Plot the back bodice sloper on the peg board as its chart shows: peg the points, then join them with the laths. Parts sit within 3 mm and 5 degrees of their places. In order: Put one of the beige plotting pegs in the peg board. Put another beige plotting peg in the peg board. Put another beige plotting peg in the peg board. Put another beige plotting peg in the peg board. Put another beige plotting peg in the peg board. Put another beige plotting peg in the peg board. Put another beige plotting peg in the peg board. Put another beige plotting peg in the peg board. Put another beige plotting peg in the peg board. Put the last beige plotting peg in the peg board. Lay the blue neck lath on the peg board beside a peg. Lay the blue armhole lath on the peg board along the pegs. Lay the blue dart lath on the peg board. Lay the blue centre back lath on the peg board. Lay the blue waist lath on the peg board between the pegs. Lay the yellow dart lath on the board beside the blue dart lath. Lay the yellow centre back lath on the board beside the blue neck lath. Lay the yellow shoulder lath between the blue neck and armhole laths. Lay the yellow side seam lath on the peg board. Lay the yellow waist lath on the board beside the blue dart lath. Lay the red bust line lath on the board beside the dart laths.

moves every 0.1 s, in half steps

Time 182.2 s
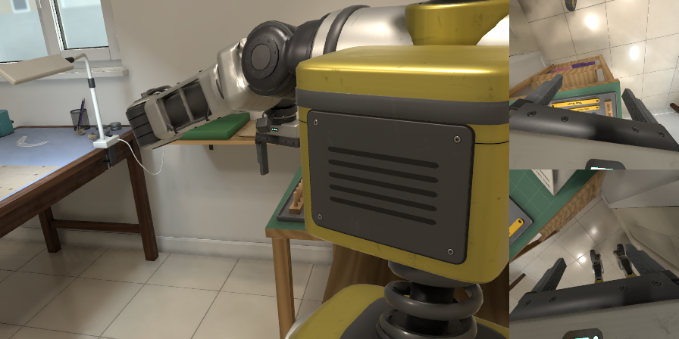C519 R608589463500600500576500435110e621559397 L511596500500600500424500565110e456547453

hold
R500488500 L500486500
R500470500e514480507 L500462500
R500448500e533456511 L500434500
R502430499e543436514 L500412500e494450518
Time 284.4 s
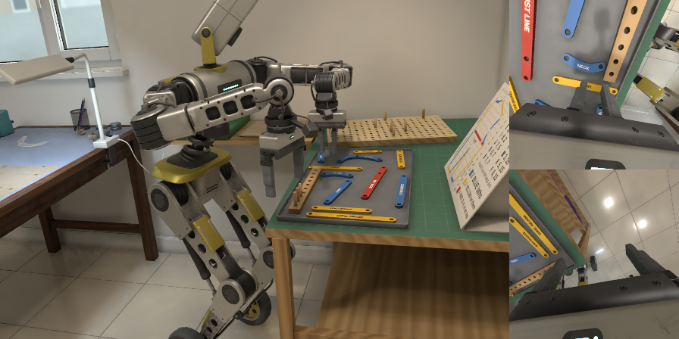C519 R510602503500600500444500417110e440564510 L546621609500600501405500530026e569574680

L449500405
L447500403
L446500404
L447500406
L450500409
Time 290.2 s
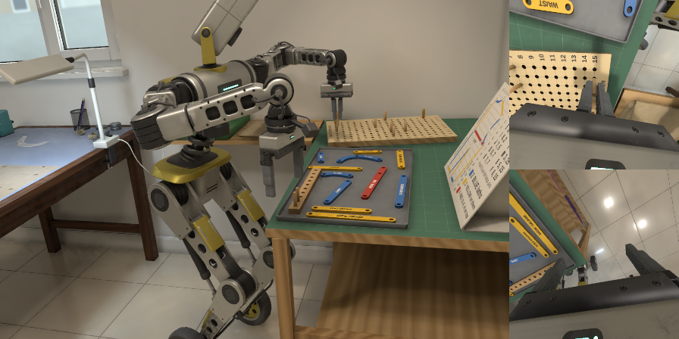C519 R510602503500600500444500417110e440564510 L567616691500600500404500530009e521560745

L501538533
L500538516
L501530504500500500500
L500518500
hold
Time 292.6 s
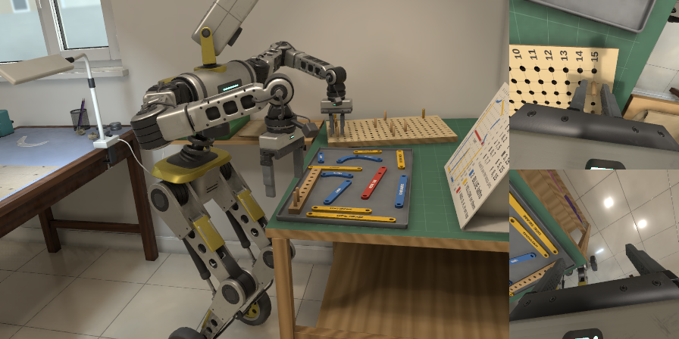C519 R510602503500600500444500417110e440564510 L567631694500600500404500530026e520559745

L499452493
L499454462
L501466426
L500482403
L498496392
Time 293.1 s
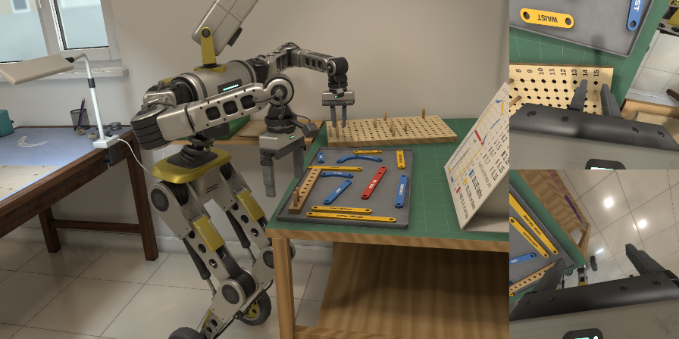C519 R510602503500600500444500417110e440564510 L567621680500600500404500530026e530561741

L494500390
L491500390
L487500391
L482500392e576522413
L477500392e567516409
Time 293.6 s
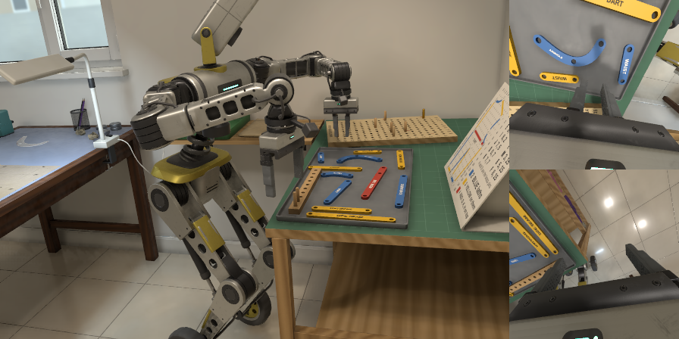C519 R510602503500600500444500417110e440564510 L564621650500600501404500530026e554569721

L472500393e560514403
L467502395
L463500397
L458500400
L453500401
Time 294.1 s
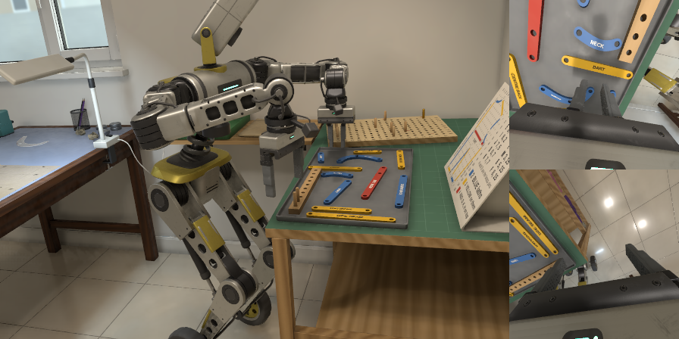C519 R510602503500600500444500417110e440564510 L555621621500600501404500530026e567573691

L450500401
L449500402
L446500404
L444500406
L444500406
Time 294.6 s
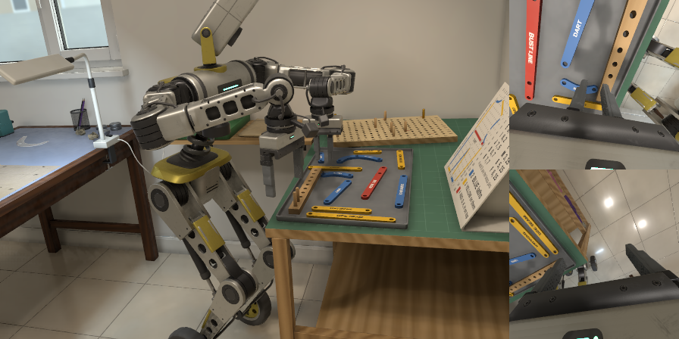C519 R510602503500600500444500417110e440564510 L541621594500600501404500529026e567575660

L444500406
L446500407
L447500409
L450500416
L455500425
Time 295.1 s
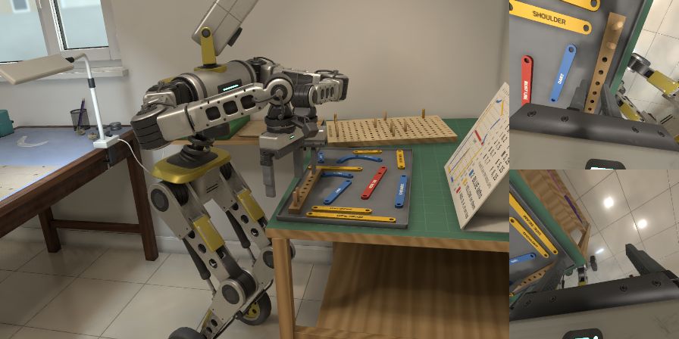C519 R510602503500600500444500417110e440564510 L527621568500600501404500529026e556574633

L464500436
L472500448
L479502463
L485506476
L493506488
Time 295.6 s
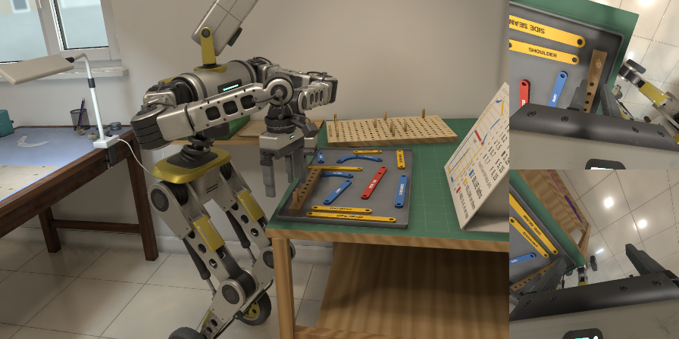C519 R510602503500600500444500417110e440564510 L519622556500600501404500530026e546573622

hold
hold
L500500500
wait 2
L500520500
L500540500
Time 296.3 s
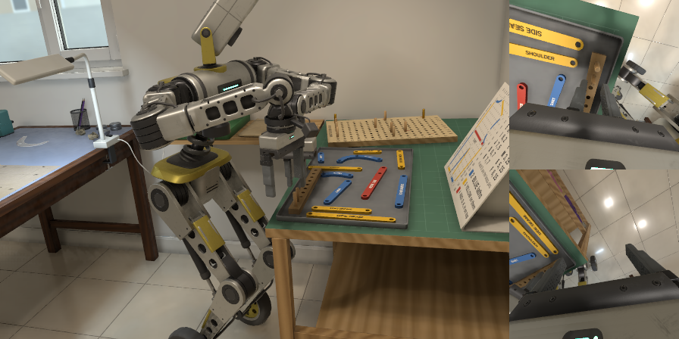C519 R510602503500600500444500417110e440564510 L519625555500600500404500530026e546574622

L501544502
L501538502
L500524500
L500508500498500501500
L500500500
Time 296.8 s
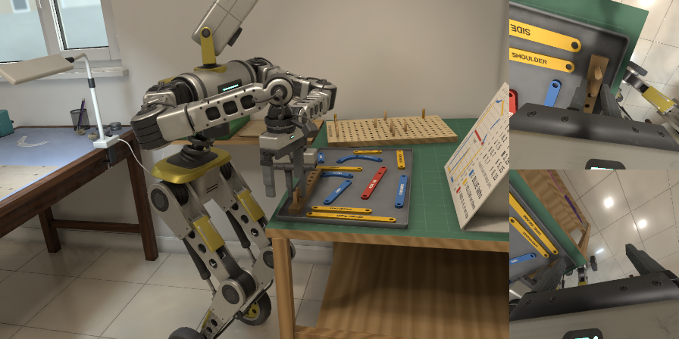C519 R510602503500600500444500417110e440564510 L519632555500600500404500530026e546578622

L500500500500500500474
hold
L500500500
hold
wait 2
L500480500
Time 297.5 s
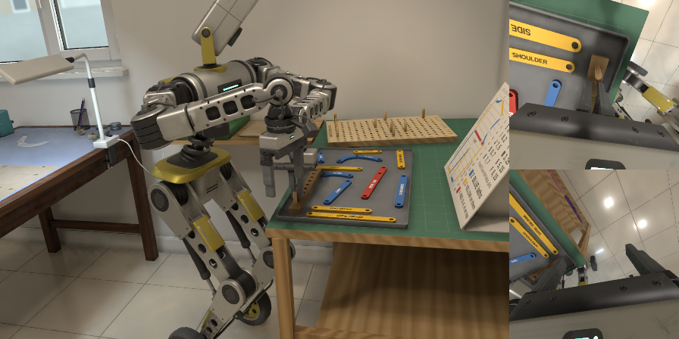C519 R510602503500600500444500417110e440564510 L519632555500600500404500530009e546578622

L500456500
L500436500
L500428500
L500436500
L500454500
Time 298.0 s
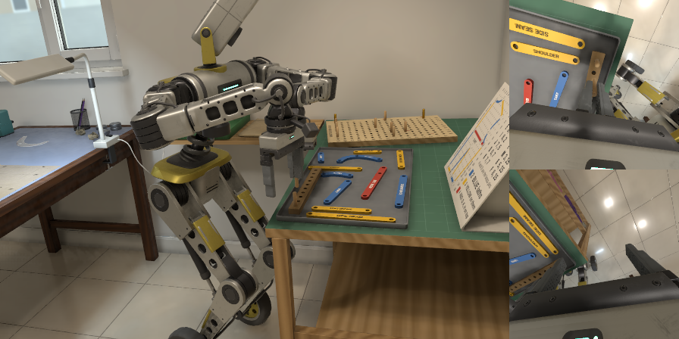C519 R510602503500600500444500417110e440564510 L519616555500600500405500530009e546570622

L500478500
L500494500
hold
hold
B498500503
B494500512
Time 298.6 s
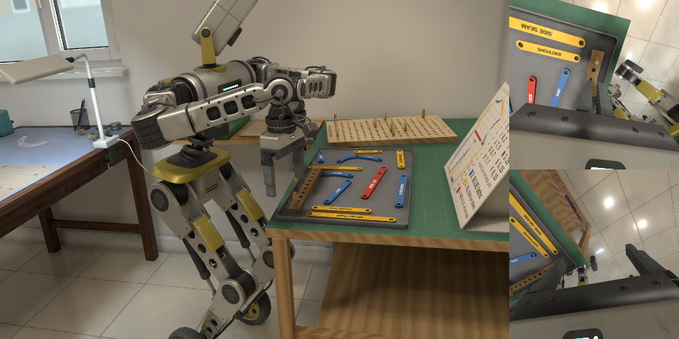C519 R511602504500600500444500417110e441564510 L519613556500600500404500529009e546568622

B488500524
R501500502 B481499536
B475499548
R501498502 B471499557
L501500502 B467498565
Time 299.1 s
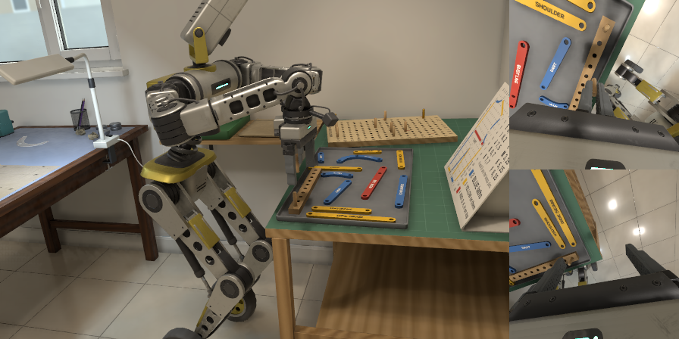C519 R521602520500600500457500410110e451564515 L521613572500600500401500515009e538568642

R501500502 B464497570
B463497574
B462498575
L501500502 B462498574
B464497571
